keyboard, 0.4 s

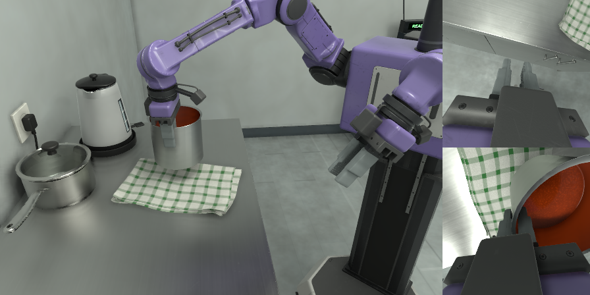R -138 427 771, 2 100 9, 12 -9 99, 11. L 205 358 511, -58 81 -7, -13 0 99, 20. Camera 1478, -1 51 86, 100 2 0

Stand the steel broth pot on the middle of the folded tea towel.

R> d3 f28 s46 x11
